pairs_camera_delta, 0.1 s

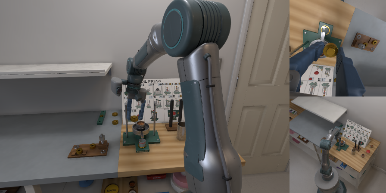R -71 101 744, -14 93 33, -99 -10 -14, 40. Base. Camera 515, -1 -94 -35

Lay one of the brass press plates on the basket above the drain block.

position x=+26 y=-3 z=+42 rotation rx=+0.4 ry=+0.3 rz=-0.4 grip=-10 | base forward=+0 left=+0 turn_left=+0.0
